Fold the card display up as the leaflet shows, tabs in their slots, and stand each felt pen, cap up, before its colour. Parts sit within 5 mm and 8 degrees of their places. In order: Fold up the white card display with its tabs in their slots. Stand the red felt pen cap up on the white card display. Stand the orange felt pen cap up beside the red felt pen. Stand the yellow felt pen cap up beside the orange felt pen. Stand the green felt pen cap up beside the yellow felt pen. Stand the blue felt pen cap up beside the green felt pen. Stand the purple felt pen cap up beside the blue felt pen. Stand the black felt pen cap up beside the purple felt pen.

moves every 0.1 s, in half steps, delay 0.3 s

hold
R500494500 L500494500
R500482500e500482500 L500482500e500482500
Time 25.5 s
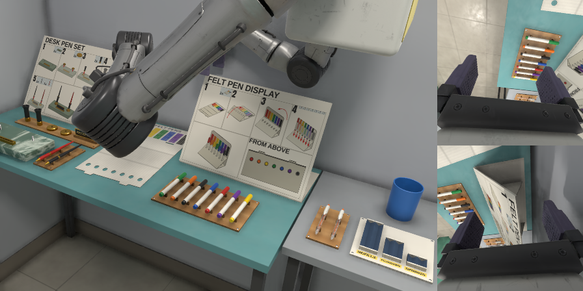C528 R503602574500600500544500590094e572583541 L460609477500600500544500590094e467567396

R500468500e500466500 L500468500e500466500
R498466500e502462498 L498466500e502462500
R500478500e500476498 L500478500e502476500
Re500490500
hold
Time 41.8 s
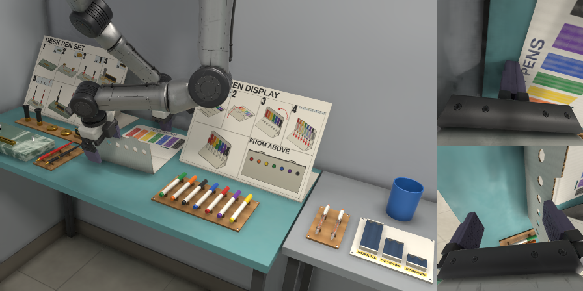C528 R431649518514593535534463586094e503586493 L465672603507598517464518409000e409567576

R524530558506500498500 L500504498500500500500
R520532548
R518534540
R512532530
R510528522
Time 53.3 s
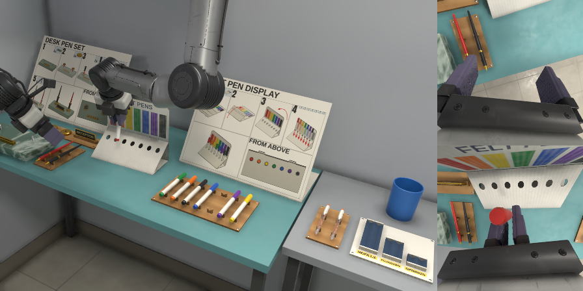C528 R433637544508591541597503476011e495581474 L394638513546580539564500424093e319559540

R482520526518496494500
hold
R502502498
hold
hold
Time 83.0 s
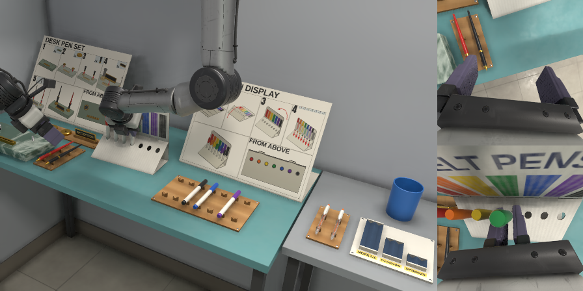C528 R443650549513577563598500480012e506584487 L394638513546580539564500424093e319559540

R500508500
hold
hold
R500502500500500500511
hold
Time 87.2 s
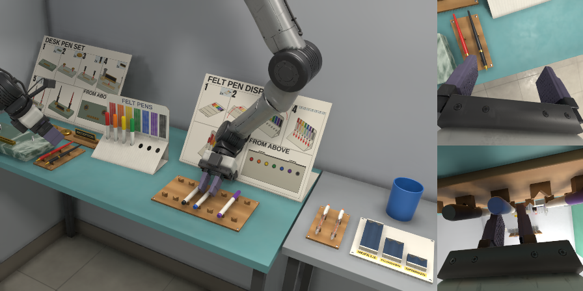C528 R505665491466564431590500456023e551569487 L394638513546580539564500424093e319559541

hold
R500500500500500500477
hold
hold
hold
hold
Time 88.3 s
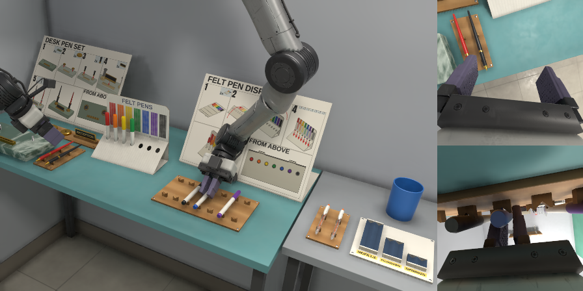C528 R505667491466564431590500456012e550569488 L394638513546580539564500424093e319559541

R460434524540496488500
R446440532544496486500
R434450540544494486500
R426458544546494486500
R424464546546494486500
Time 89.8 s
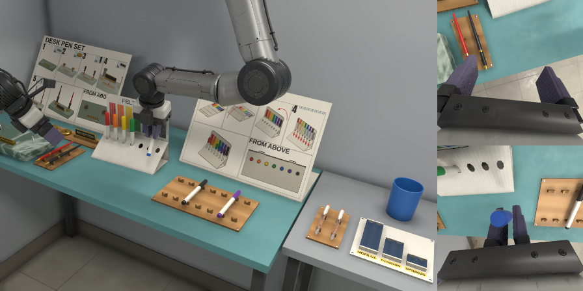C528 R462638525502597524596504473012e533575476 L394638513546580539564500424093e319559541

R466524562540494488500
R480526540528496490500
R494514516514498496500
R500504502
hold
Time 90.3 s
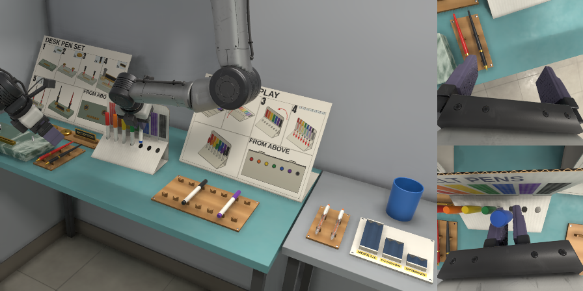C528 R451640545512579560598501479012e518582484 L394638513546580539564500424093e319559540

hold
R502506500
R504510498
R504518500
R500524500
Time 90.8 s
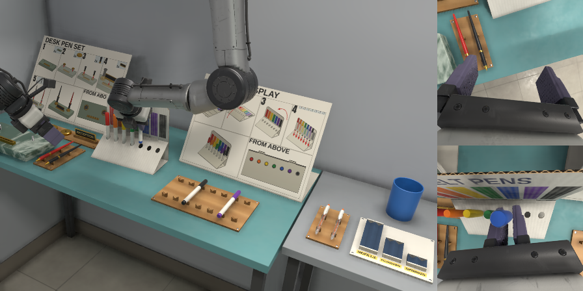C528 R450641546513577563598501480012e516583485 L394638513546580539564500424093e319559541

R498534500e492504512
R500542500e490504516
R500542500
R500538498
R500528498
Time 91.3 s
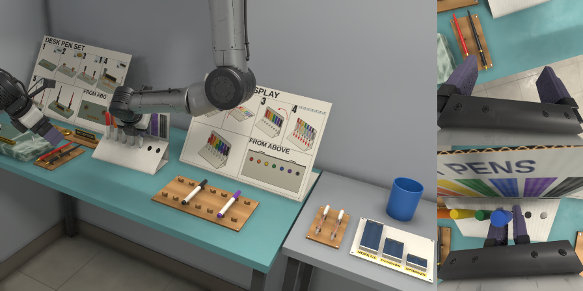C528 R451648546513576563598500480012e515583486 L394638513546580539564500424093e319559541

R500518500
hold
R500502500
hold
hold
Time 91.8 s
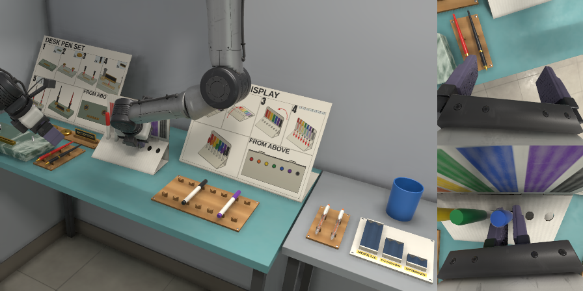C528 R451656546513576563598501480012e512584488 L394638513546580539564500424093e319559540

R500502500498500500511
hold
hold
hold
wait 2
R502486482496500500500
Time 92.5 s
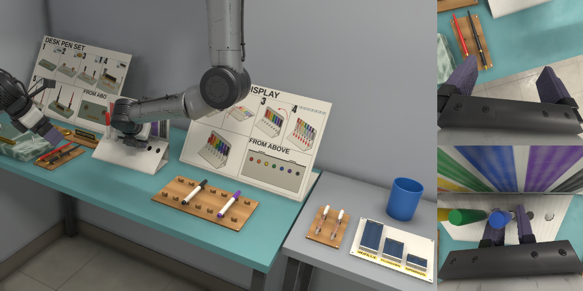C528 R451656546513577563598500480023e512584488 L394638513546580539564500424093e319559541

R504464450488502504500
R520454420476504508500e550480452
R544458402464504512500e572470448
R568470400456504514500e588462452
R582484404452506514500e596456464
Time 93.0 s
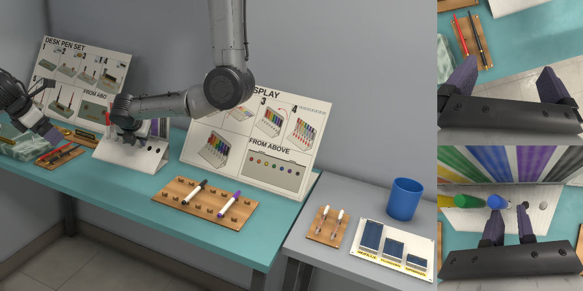C528 R451651539511581557598501479023e514583485 L394638513546580539564500424093e319559541

R592494412452506516500e602450480
R598502420452506516500e604444492
R604506424450508516500e602440504
R606508428450508516500e598438514
R606508434452506516500e592436524
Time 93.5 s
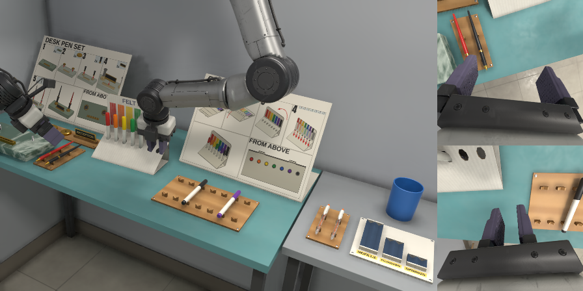C528 R471646514500598520596505473023e538572474 L394638513546580539564500423093e319559541

R606510436452506516500e582438530
R606514440450506516500
R600516444450506514500
R590522452450506514500
R578528460452506516500
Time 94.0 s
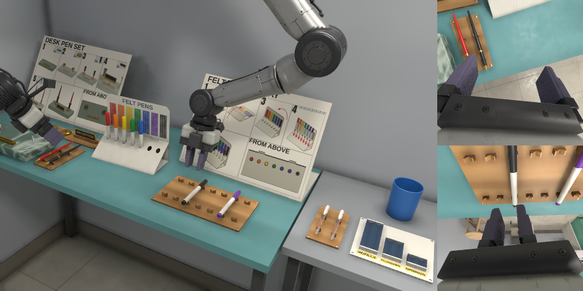C528 R498648495485596476593505465023e563556478 L394638513546580539564500424093e319559541

R562536472452508516500
R546542484454506514500
R524536496466504512500
R508518500484502506500
hold
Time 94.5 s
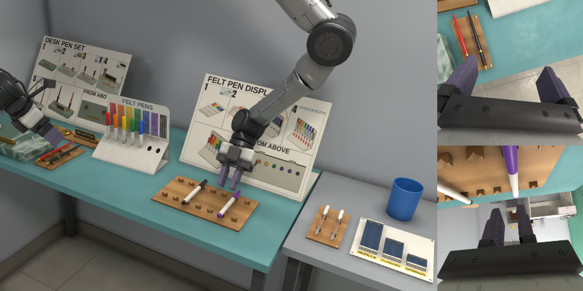C528 R519655483470573438591501458023e570551486 L394638513546580539564500424093e319559541

hold
hold
hold
hold
R500500502
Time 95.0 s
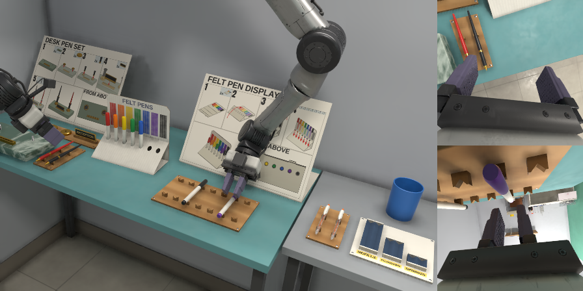C528 R521659483466564431590500457023e566557490 L394638513546580539564500424093e319559540

hold
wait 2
R500516500
R500532500
R498538500
R500534500
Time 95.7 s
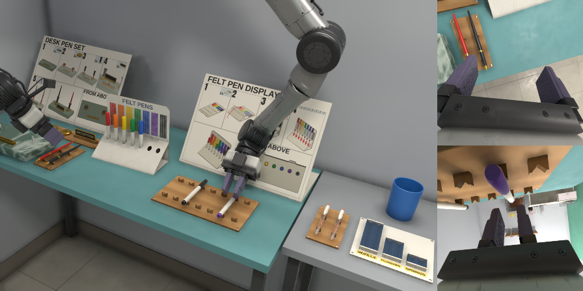C528 R521659483467564431590500457023e566557490 L394638513546580539564500424093e319559540

R500520500
hold
hold
hold
R502500500498500500477
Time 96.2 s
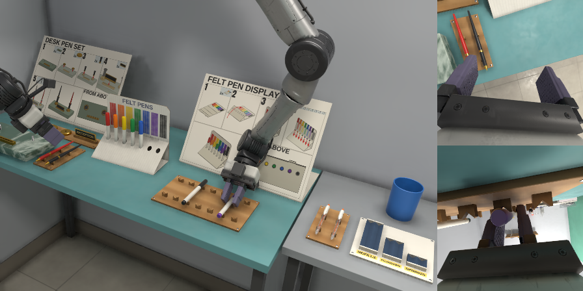C528 R521667483466564431590500456023e560562491 L394638513546580539564500424093e319559541

hold
hold
hold
hold
hold
R500492500
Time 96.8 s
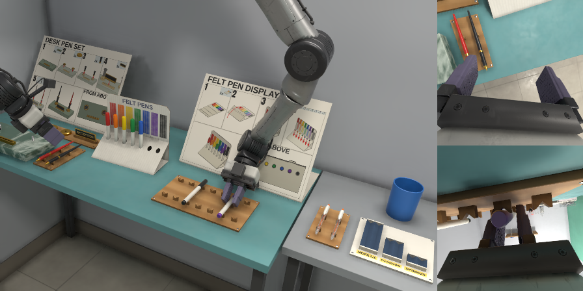C528 R521667483466564431590500457017e560563491 L394638513546580539564500424093e319559540

R500480500
R492462504510498496500
R476442514528496490500
R456434526540496488500
R438440538544496488500
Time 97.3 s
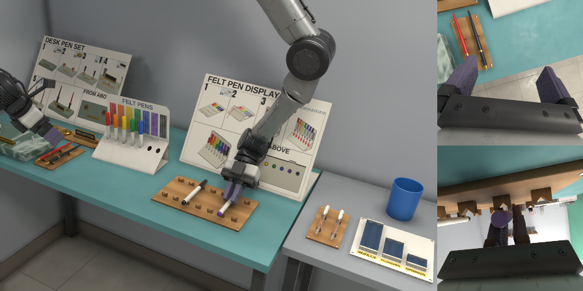C528 R521665483467564431590500457012e561561491 L394638513546580539564500424093e319559541

R422450546544494486500
R414458548546494486500
R412464550546494486500
R414468554546494486500
R414472558548494484500
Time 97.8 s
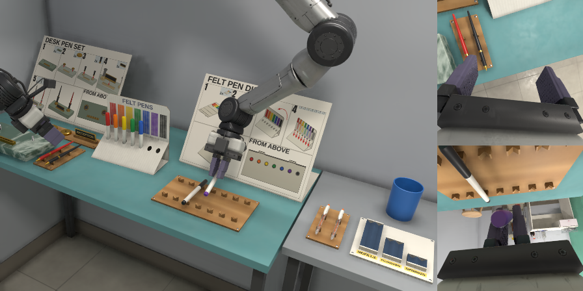C528 R508649491478587455592503462012e569551485 L394638513546580539564500424093e319559541

R418474562548496484500
R420478568548496484500e432552490
R424482574546494484500
R428486580546492484500
R432488584546492484500
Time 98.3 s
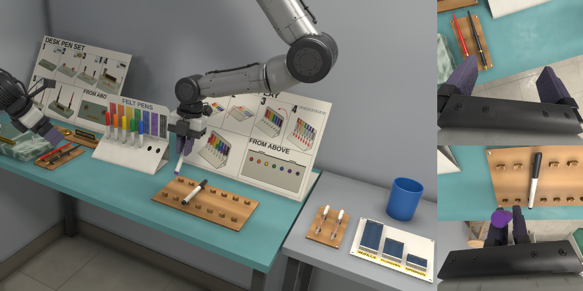C528 R485641507493600496595505468012e557561478 L394638513546580539564500424093e319559541

R436494586546494484500
R440500588546494486500e430542530
R448512580544494486500e438534534
R462526564540494486500e446526530
R476526540528496490500
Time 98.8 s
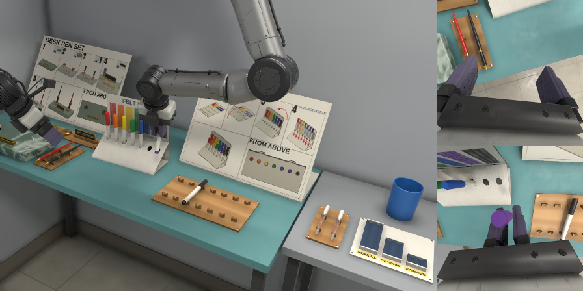C528 R467637529507592538597503475012e537575480 L394638513546580539564500424093e319559540

R492514516
R500502502502498500500
hold
hold
hold
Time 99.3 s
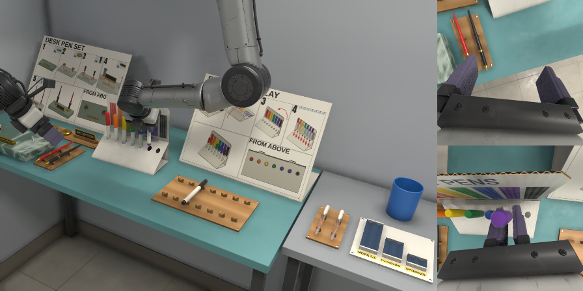C528 R457641543513577563598500479012e525581487 L394638513546580539564500424093e319559540

R502506500
R502512500
R500520500
R500526500
R500520500
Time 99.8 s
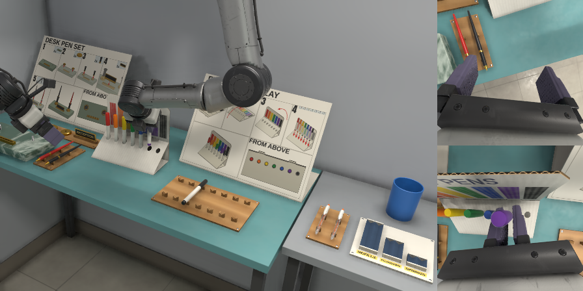C528 R458641543513577563598500480012e525581487 L394638513546580539564500424093e319559541

hold
hold
hold
R500518500
R500534500
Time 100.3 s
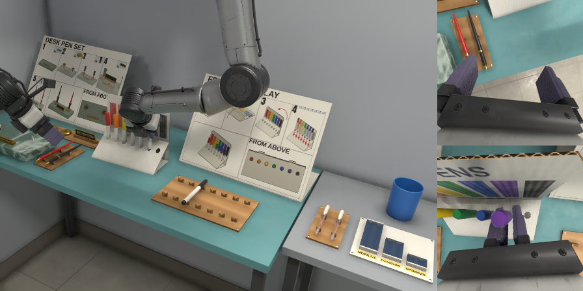C528 R458646543513577563598500480012e524581487 L394638513546580539564500424093e319559541

R500540500
R500536500
R500526500
R500516500
hold
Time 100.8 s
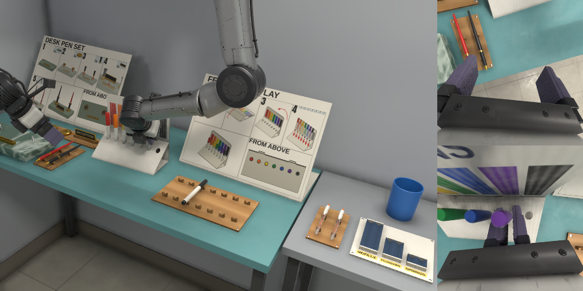C528 R458653543513577563598500480012e521582488 L394638513546580539564500424093e319559540

hold
hold
R500500500500500500511
hold
hold
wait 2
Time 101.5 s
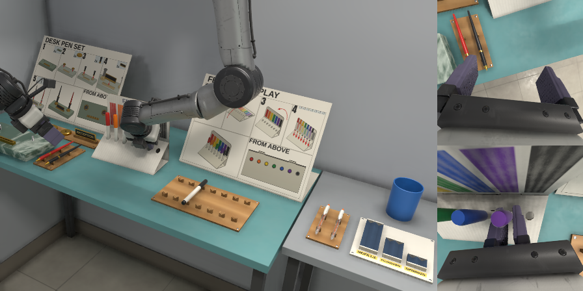C528 R458656543513577563598500480012e520582489 L394638513546580539564500424093e319559540

hold
R500488482496502502500e510498494
R498464452486502504500e524490476
R506454422474502508500e538480460
R520458408462504512500e552474456
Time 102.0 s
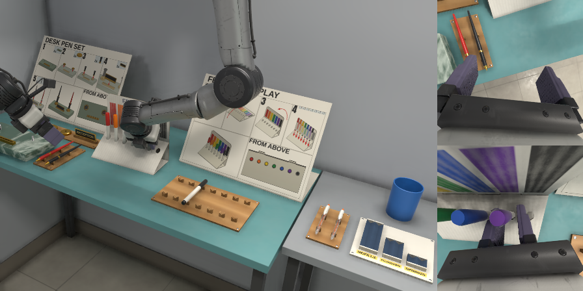C528 R458656543513577563598500480023e520583489 L394638513546580539564500424093e319559541

R536472412456506514500e558470464
R544486424452506516500e562470478
R550496434452506516500e562470492
R554502442452506516500e564470500
R556506448452506514500e562468510
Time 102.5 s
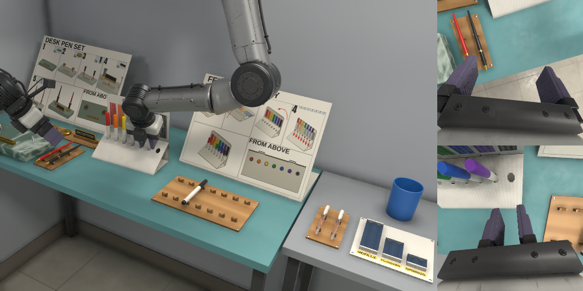C528 R461646524507591540597503476023e531577480 L394638513546580539564500423093e319559541

R558508452452506514500e562468518
R560508456452508516500
R562510458452508516500
R562514460450506516500
R558518466450506516500
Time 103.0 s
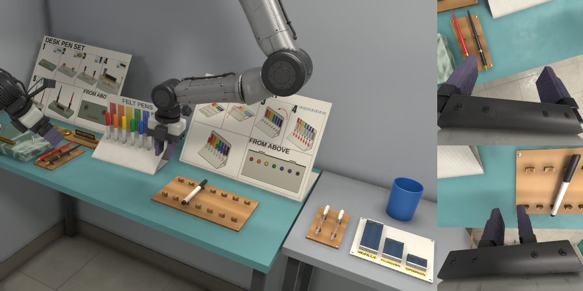C528 R475646508494600497595505469023e548569480 L394638513546580539564500424093e319559541

R552522472452506516500
R544528476452506516500
R536534484452506514500
R526542492454506514500
R514536498466506512500
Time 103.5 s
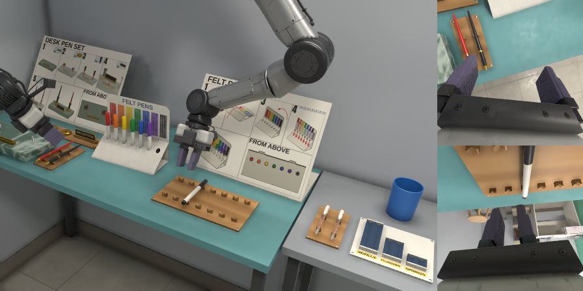C528 R491650497478587455592504461023e559562487 L394638513546580539564500424093e319559541

R504516500484502506500
R502504500
hold
hold
R498516500
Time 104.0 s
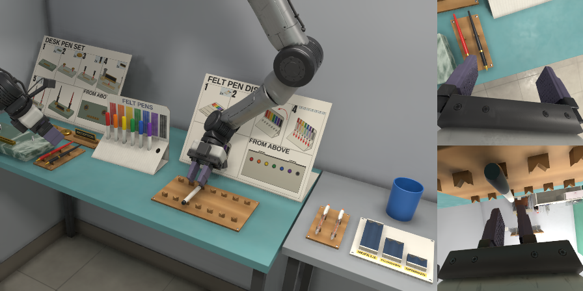C528 R497659495466564431590500456023e555567494 L394638513546580539564500424093e319559540

R500532500
R498538500
R500532500
R500518500
R502506500
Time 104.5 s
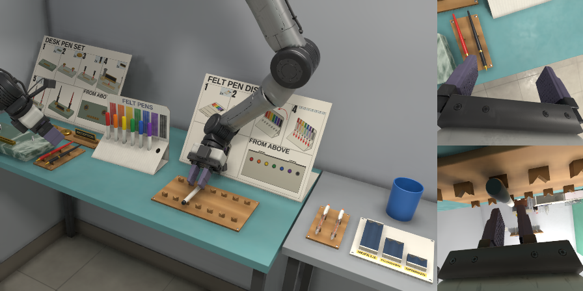C528 R497662495467564431590500457023e552569495 L394638513546580539564500424093e319559540

hold
hold
R500500500500500500477
hold
hold
hold
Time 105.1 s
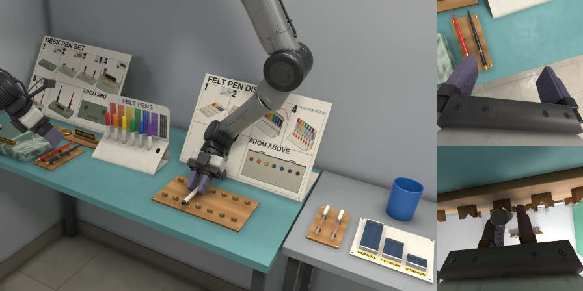C528 R497667495467564431590500457023e549571496 L394638513546580539564500424093e319559540

hold
hold
R500498500
R500486500
R498472502502500498500
R492452508518498494500
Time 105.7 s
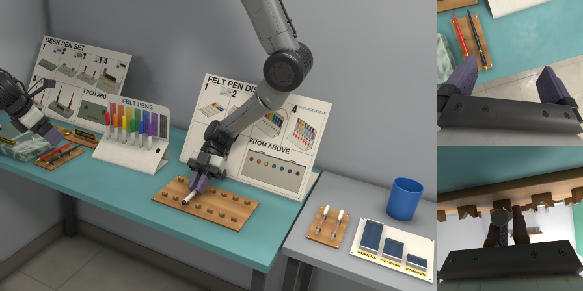C528 R497667495467564431590500457012e549571496 L394638513546580539564500424093e319559540

R482436514534496490500
R470434520542494486500
R460444526544494486500
R454456532546494486500
R454462532546494486500
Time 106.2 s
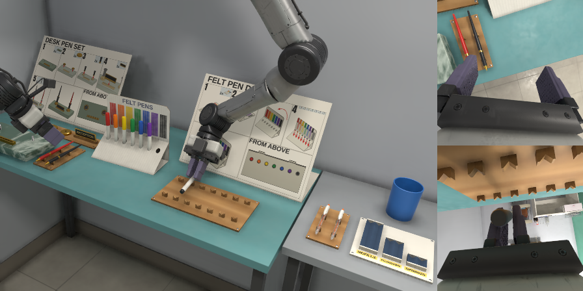C528 R494655497472577442591502459012e557565492 L394638513546580539564500423093e319559541

R452466534546494486500
R452470538546496486500
R454474544546496486500e466522486
R458476546546494484500e462526492
R462478554546494484500
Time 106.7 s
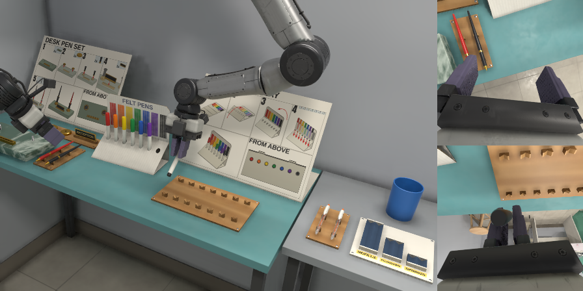C528 R482644506487597479594505466012e557564486 L394638513546580539564500424093e319559541

R464482556546494484500
R468486562546494484500
R470492568546494484500
R472498570546494486500
R476504568544494486500e462522520
